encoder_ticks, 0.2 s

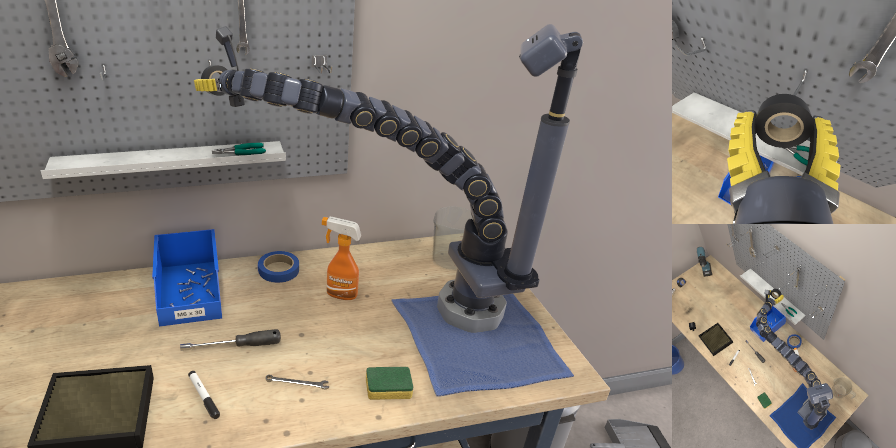R joints 13 17 -9 5 -59 27 -114, 576 -202 561, 35 -91 -25, -93 -36 2, 56. Camera 617 1021 972, -21 -82 -53, -97 23 3
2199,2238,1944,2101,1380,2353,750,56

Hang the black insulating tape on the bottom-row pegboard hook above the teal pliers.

2218,2246,1949,2096,1357,2342,747,46
